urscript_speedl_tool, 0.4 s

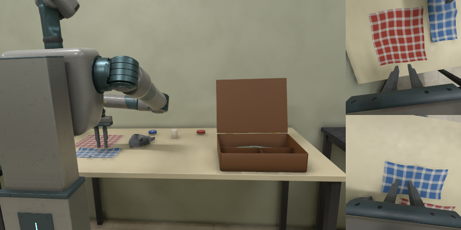R -414 485 1398, 0 100 0, -99 0 13, 31. L -621 411 1649, 2 100 -1, -16 0 -99, 32. Base. Camera 535, -1 23 97, 100 4 0

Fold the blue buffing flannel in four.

speedl(in_tool([0.001, -0.101, 0.000, 0.01, 0.01, 0.00]), a=5) # right
rq_move(199) # right
speedl(in_tool([0.000, 0.000, 0.000, 0.00, 0.00, 0.00]), a=5) # left
rq_move(192) # left
set_base([0.000, 0.000, 0.000])
